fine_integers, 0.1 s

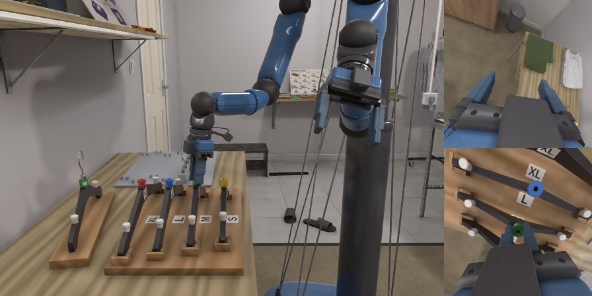R 534 81 158, 14 4 -99, 24 -97 0, 24. L 336 539 377, 40 50 -77, 91 -31 27, 94. Base. Camera 731 1122 528, -25 -93 -25, -96 26 -2
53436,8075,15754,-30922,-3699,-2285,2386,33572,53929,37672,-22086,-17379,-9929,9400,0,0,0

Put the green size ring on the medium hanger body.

53452,8085,15523,-30923,-3700,-2302,3886,33558,53919,37681,-22085,-17380,-9930,9400,18,14,0
